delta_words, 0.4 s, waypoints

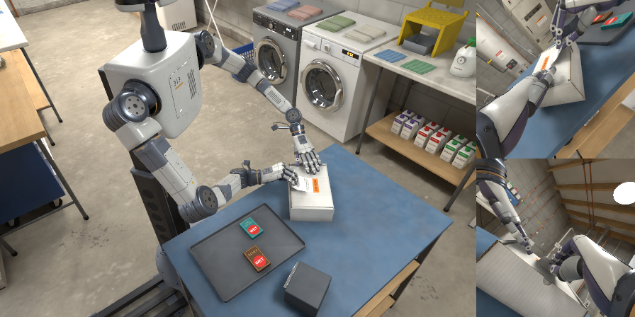R 177 950 888, 83 56 -6, 56 -82 9, 0, tips 15 41 124, 20 52 126, 4 51 125, -12 47 122, -28 49 110. L 228 1017 1031, 2 98 -21, -30 21 93, 31, tips 56 -104 74, 27 -144 97, 4 -156 99, -18 -147 95, -40 -123 85. Base. Camera 1860, -3 68 73, 100 5 0

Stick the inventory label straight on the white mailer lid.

R right 8 up 16 near 1t501514495i500491497m501496498r500500500l500500500 L left 2 down 4 tipaway 1 tipleft 1 close 3t500500500i500500500m501506509r500504504l500500501
